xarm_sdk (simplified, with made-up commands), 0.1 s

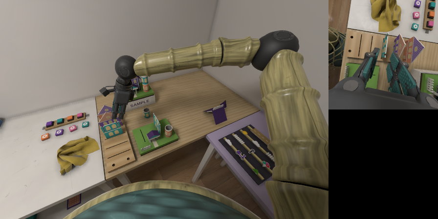R 521 260 193, -14 36 -92, 93 37 0, 30. Base. Head 5 45. Camera 132 6 621, 71 6 -70, 8 -100 0
arm.set_servo_cartesian([521.0, 260.1, 192.6, -179.8, -22.7, 111.5])
arm.set_gripper_position(228)
base.move(0.0, 0.0, 0.0)
head.move(4.7, 44.8)

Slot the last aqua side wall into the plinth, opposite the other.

arm.set_servo_cartesian([518.5, 280.8, 172.4, -179.8, -22.7, 118.5])
